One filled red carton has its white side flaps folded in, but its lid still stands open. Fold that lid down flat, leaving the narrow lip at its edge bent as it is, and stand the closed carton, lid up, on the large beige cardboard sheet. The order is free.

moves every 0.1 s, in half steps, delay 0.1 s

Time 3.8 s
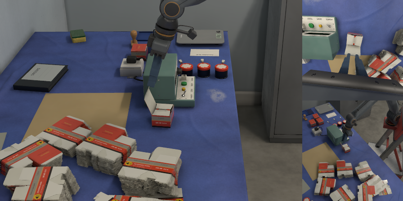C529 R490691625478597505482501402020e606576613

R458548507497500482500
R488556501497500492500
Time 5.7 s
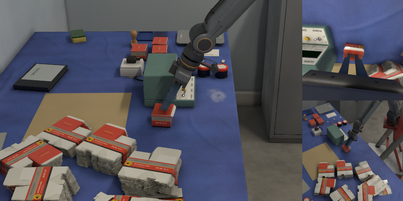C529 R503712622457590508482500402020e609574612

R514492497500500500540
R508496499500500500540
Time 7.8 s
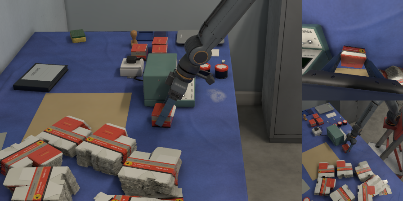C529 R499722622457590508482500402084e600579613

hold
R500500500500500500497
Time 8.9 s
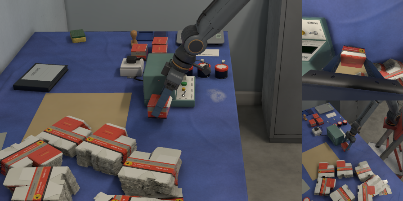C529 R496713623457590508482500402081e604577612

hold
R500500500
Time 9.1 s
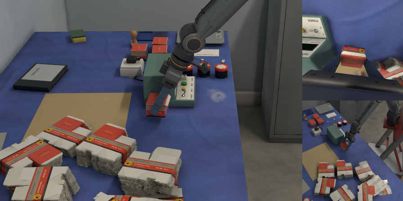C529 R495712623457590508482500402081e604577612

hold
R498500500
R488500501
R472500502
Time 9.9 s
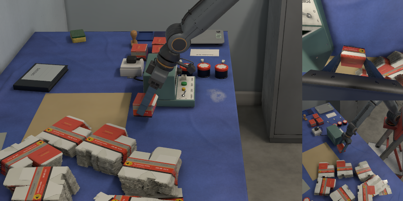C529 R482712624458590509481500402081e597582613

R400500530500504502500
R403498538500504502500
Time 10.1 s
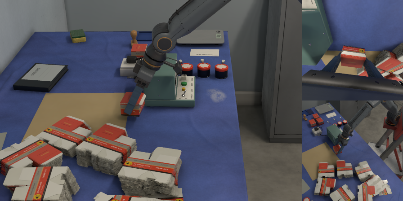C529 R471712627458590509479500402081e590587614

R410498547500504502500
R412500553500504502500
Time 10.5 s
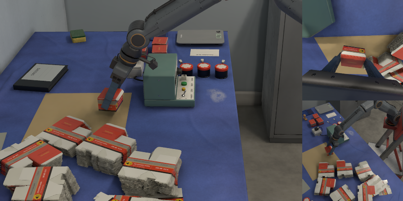C529 R452712637458590510476500403081e578600618

R458534527
R475544518
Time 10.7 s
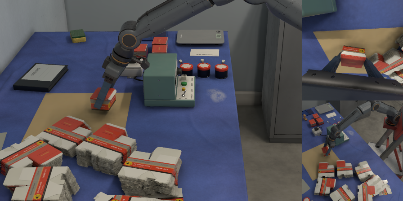C529 R446715641458590510476500403081e573606620

R489538509
R494524502
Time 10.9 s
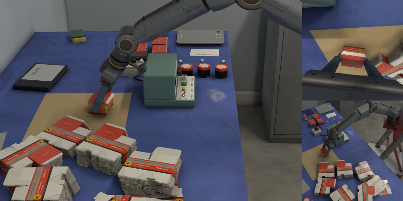C529 R444720642458590510476500403081e570611621

hold
R502504500
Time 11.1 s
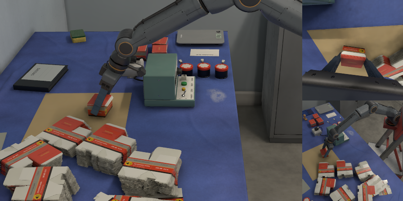C529 R443722642458590511476500403081e569613622

hold
hold
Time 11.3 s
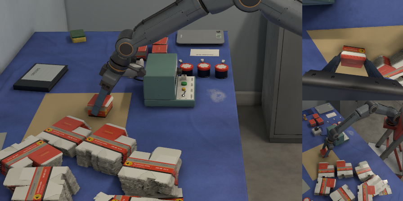C529 R444722642458590511476500403081e569613622

R500502500
R500504500500500500519
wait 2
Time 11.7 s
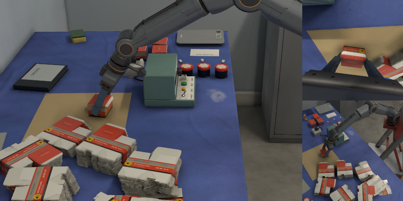C529 R444722642458590511476500403081e569613622

hold
hold
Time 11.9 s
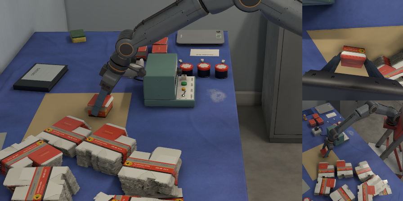C529 R444722642458590511476500403095e569613622

hold
R502498500
R508486499
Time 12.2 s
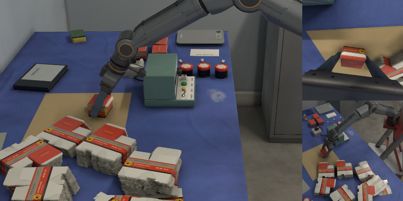C529 R444722642458590511476500403100e569613622

R514470497500500498500
R526442494
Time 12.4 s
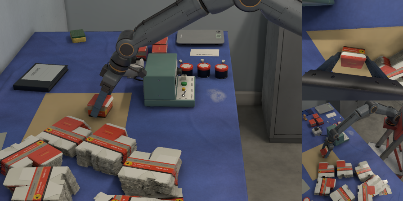C529 R444722642458590511476500403100e569612622

R537422489500500496500
R539408489500500496500
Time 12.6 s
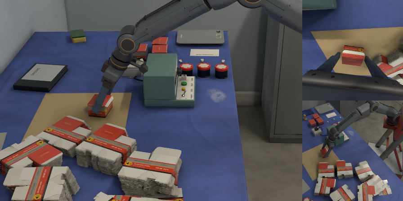C529 R447717641458590511476500403100e572608621

R537414491
R530432494498500496500
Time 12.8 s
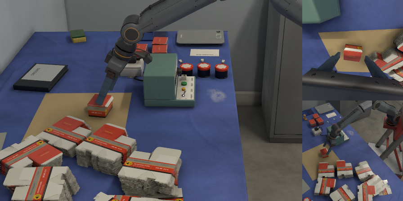C529 R451707640459591511476501403100e576601620

R518456497
R508482499
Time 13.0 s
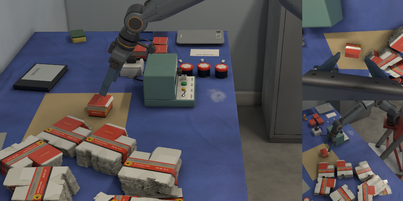C529 R454699639460591510476500403100e581596619

R502492500
R500500500
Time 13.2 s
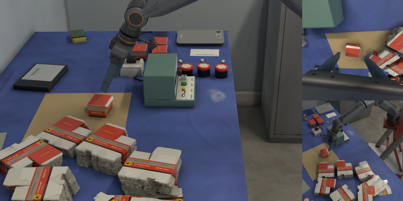C529 R455696639461591510476500403100e582595619

hold
hold
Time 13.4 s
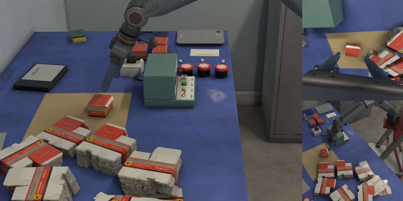C529 R455696639461591510476500403100e582595619

hold
hold
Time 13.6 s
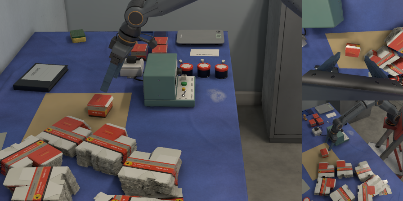C529 R455696639461592510476500403100e582595619

hold
hold
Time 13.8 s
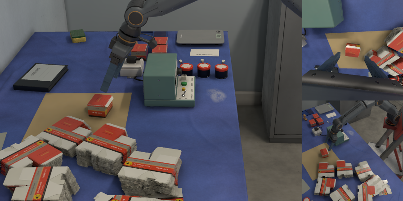C529 R455696639461592510476500403100e582595619

hold
hold
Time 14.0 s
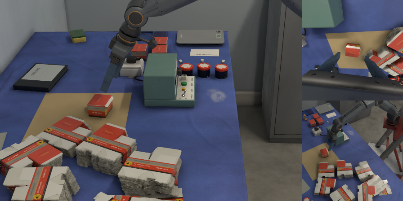C529 R455696639461592510476500403100e582595619

done
